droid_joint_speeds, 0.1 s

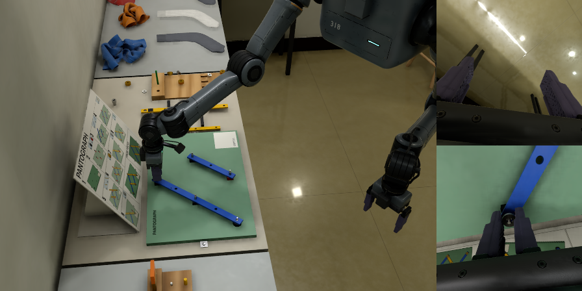R joints 40 -1 12 38 34 -75 -4, 604 -320 56, 0 0 -100, 61 79 0, 18. L joints -31 -3 9 130 14 -99 -23, 242 308 128, 0 0 -100, 0 100 0, 94. Torso joints 536. Base. Camera 1179 676 1220, -48 -56 -67, -76 65 0

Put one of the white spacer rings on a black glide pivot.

[0.06, 0.01, 0.07, -0.18, -0.11, 0.14, 0.07, 1.00, 0.00, 0.00, 0.00, 0.00, 0.00, 0.00, 0.00, 0.00, 0.000, 0.000, 0.000, 0.00]
